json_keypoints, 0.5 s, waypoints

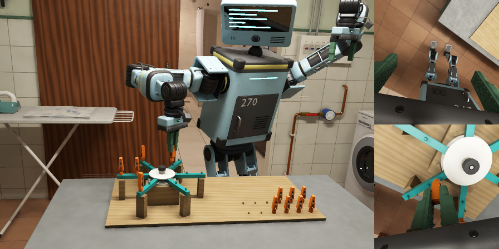R 305 -562 1044, 0 0 -100, 34 -94 0, 11. L 404 154 1373, 0 0 -100, 0 -100 0, 110. Base. Camera 1293 -1052 1445, -84 47 -27, 47 88 4
{"right": {"points": [305.3, -562.2, 1164.3, 299.9, -547.7, 1044.3, 310.5, -576.6, 1044.3]}, "left": {"points": [403.8, 154.1, 1493.2, 404.1, 88.8, 1373.4, 403.7, 218.8, 1373.1]}, "base": [0.0, 0.0, 0.000]}

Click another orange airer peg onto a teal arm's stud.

{"right": {"points": [252.8, -625.7, 1159.8, 251.1, -615.4, 1039.8, 254.2, -635.2, 1039.8]}, "left": {"points": [403.9, 154.1, 1493.2, 404.2, 88.8, 1373.4, 403.9, 218.8, 1373.1]}, "base": [-0.1, 0.1, 0.000]}
